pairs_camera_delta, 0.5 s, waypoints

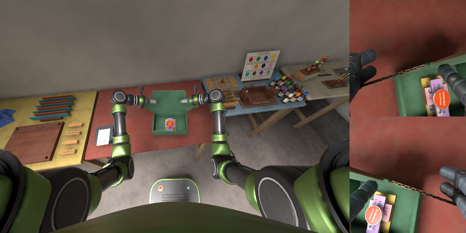R 88 -105 859, -31 -6 95, 94 -13 30, 80, tips 0 -48 146, 12 48 147, -12 49 147. L -162 -101 856, 29 -7 96, 95 10 -28, 79, tips 0 49 146, 12 -47 147, -12 -48 147. Base. Camera 881, 0 -52 -85

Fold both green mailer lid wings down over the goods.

R: position x=-10 y=+10 z=-14 rotation rx=-3.9 ry=+8.4 rz=+16.5 grip=-30 thumb thumb_x=+0 thumb_y=+17 thumb_z=-1 index index_x=+0 index_y=-14 index_z=+0 middle middle_x=+0 middle_y=-14 middle_z=+0 | L: position x=+10 y=+10 z=-14 rotation rx=-4.3 ry=-8.4 rz=-16.6 grip=-23 thumb thumb_x=+0 thumb_y=-12 thumb_z=-1 index index_x=+0 index_y=+9 index_z=+0 middle middle_x=+0 middle_y=+9 middle_z=+0 | base forward=+0 left=+0 turn_left=+0.0
